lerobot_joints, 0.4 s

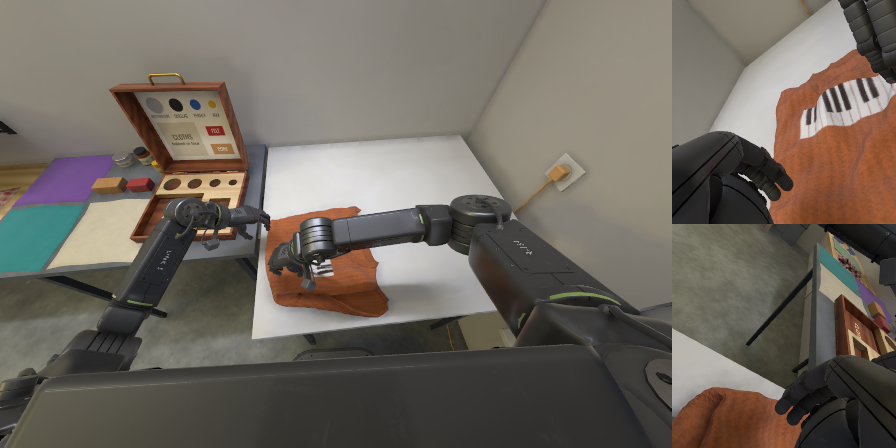R joints 62 17 -95 110 -132 55 -158, 348 107 875, -1 -5 -100, 23 97 -6, 42, tips 13 12 105, 18 67 105, 3 67 105, -10 67 102, -23 69 92. L joints 13 37 -16 101 -113 69 139, 484 209 865, 4 -9 -100, -52 85 -10, 42, tips 13 -12 105, 17 -66 106, 3 -67 105, -11 -67 102, -24 -69 92. Torso joints 772. Base. Head -3 56. Camera 124 -2 1429, 55 -3 -83, -5 -100 0
{"right_j1.pos": 62.1, "right_j2.pos": 17.1, "right_j3.pos": -95.2, "right_j4.pos": 109.6, "right_j5.pos": -132.1, "right_j6.pos": 55.0, "right_j7.pos": -157.9, "right_grip.pos": 52, "right_thumb_x.pos": 12.7, "right_thumb_y.pos": 12.1, "right_thumb_z.pos": 104.6, "right_index_x.pos": 17.6, "right_index_y.pos": 66.6, "right_index_z.pos": 105.4, "right_middle_x.pos": 3.5, "right_middle_y.pos": 66.5, "right_middle_z.pos": 105.2, "right_ring_x.pos": -10.4, "right_ring_y.pos": 67.4, "right_ring_z.pos": 102.2, "right_little_x.pos": -23.3, "right_little_y.pos": 68.9, "right_little_z.pos": 92.1, "left_j1.pos": 13.3, "left_j2.pos": 37.2, "left_j3.pos": -15.8, "left_j4.pos": 100.5, "left_j5.pos": -112.6, "left_j6.pos": 68.8, "left_j7.pos": 138.8, "left_grip.pos": 52, "left_thumb_x.pos": 12.9, "left_thumb_y.pos": -12.2, "left_thumb_z.pos": 104.7, "left_index_x.pos": 17.5, "left_index_y.pos": -66.3, "left_index_z.pos": 105.6, "left_middle_x.pos": 3.3, "left_middle_y.pos": -67.0, "left_middle_z.pos": 105.1, "left_ring_x.pos": -10.7, "left_ring_y.pos": -67.2, "left_ring_z.pos": 102.1, "left_little_x.pos": -23.6, "left_little_y.pos": -68.7, "left_little_z.pos": 92.0, "t1.pos": 771.7, "forward.pos": 0.0, "left.pos": 0.0, "turn_left.pos": 0.0, "pan.pos": -3.0, "tilt.pos": 56.1}

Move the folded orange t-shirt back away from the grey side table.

{"right_j1.pos": 65.3, "right_j2.pos": 7.5, "right_j3.pos": -96.6, "right_j4.pos": 98.5, "right_j5.pos": -124.7, "right_j6.pos": 55.5, "right_j7.pos": -162.6, "right_grip.pos": 52, "right_thumb_x.pos": 12.8, "right_thumb_y.pos": 11.5, "right_thumb_z.pos": 104.6, "right_index_x.pos": 17.5, "right_index_y.pos": 67.1, "right_index_z.pos": 105.4, "right_middle_x.pos": 3.4, "right_middle_y.pos": 66.7, "right_middle_z.pos": 105.2, "right_ring_x.pos": -10.4, "right_ring_y.pos": 67.5, "right_ring_z.pos": 102.2, "right_little_x.pos": -23.3, "right_little_y.pos": 69.0, "right_little_z.pos": 92.0, "left_j1.pos": 21.0, "left_j2.pos": 38.2, "left_j3.pos": -23.3, "left_j4.pos": 93.2, "left_j5.pos": -102.9, "left_j6.pos": 68.9, "left_j7.pos": 127.3, "left_grip.pos": 52, "left_thumb_x.pos": 12.9, "left_thumb_y.pos": -12.0, "left_thumb_z.pos": 104.7, "left_index_x.pos": 17.5, "left_index_y.pos": -66.3, "left_index_z.pos": 105.7, "left_middle_x.pos": 3.3, "left_middle_y.pos": -66.7, "left_middle_z.pos": 105.8, "left_ring_x.pos": -10.6, "left_ring_y.pos": -67.4, "left_ring_z.pos": 102.1, "left_little_x.pos": -23.5, "left_little_y.pos": -68.9, "left_little_z.pos": 91.9, "t1.pos": 771.7, "forward.pos": -0.1, "left.pos": -0.2, "turn_left.pos": 0.0, "pan.pos": -3.0, "tilt.pos": 56.1}
